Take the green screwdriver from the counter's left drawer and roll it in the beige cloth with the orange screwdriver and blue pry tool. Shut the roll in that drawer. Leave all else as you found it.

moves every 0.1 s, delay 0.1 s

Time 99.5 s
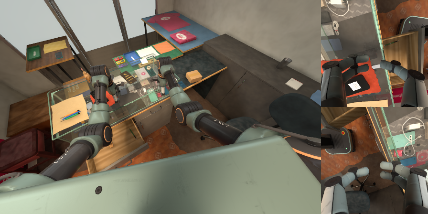C558 R503653383492600498481500598022t500480630i512519631m488519631e533599307 L432651367506600504525503403022t500520629i512481631m488481631e440605286

L539503510499505499500
L522502505
hold
L499499499
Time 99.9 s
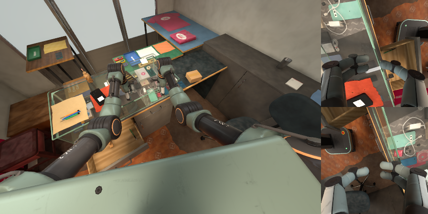C558 R503653382492600498481500598022t500480630i512519631m488519631e532600307 L448653372507600501519500402022t500520629i512481631m488481631e448600291

hold
hold
hold
L500499498
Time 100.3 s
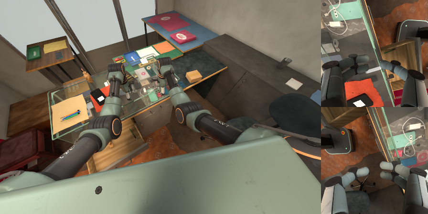C558 R503653382492600498481500598022t500480630i512519631m488519631e533600307 L448653372507600502519500402022t500520629i512481631m488481631e449600291

R501499498
L499499498
hold
hold
